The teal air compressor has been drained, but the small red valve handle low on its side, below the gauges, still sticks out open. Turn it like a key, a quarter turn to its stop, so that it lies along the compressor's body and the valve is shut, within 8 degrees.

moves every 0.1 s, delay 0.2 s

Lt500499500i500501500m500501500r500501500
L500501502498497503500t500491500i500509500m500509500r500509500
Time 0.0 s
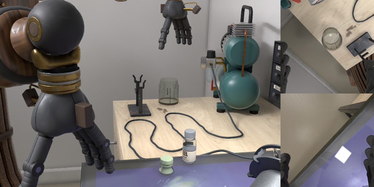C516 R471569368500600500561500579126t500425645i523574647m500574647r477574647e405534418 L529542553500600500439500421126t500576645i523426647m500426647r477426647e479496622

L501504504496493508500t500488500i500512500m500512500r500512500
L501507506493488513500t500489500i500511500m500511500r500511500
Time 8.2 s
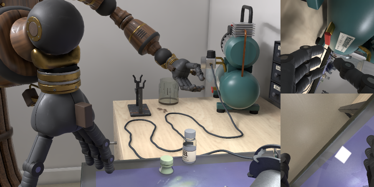C516 R471569368500600500561500579126t500425645i523574647m500574647r477574647e405534418 L553579559550524417532406493027t500523645i523481645m500479646r477482645e462511631

L483484511493508497500i500495500
L490490506496505498500r500497500
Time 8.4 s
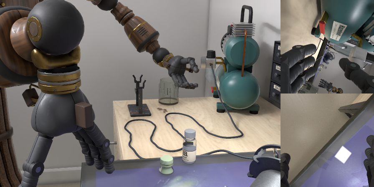C516 R471569368500600500561500579126t500425645i523574647m500574647r477574647e405534418 L547573563543514411527404498045t500532645i523470647m500469647r477471647e464504632

L496496502
Lr500499500
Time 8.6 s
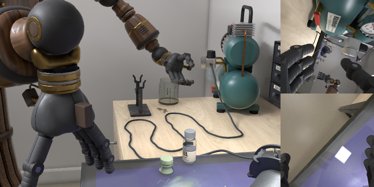C516 R471569368500600500561500579126t500425645i523574647m500574647r477574647e405534418 L544571564539510409526403500047t500533645i523468647m500468647r477469647e466501631

hold
hold
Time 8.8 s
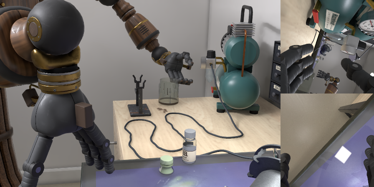C516 R471569368500600500561500579126t500425645i523574647m500574647r477574647e405534418 L544571565539510409525403500048t500533645i523468647m500468647r477468647e466501631

hold
hold
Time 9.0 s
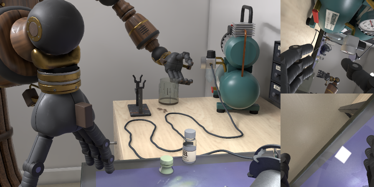C516 R471569368500600500561500579126t500425645i523574647m500574647r477574647e405534418 L544571565539510409525403500048t500534645i523468647m500468647r477468647e466501631

hold
hold
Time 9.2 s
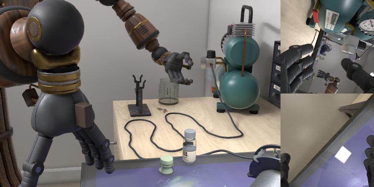C516 R471569368500600500561500579126t500425645i523574647m500574647r477574647e405534418 L544571565539510409525403500048t500534645i523468647m500468647r477468647e466501631

hold
hold
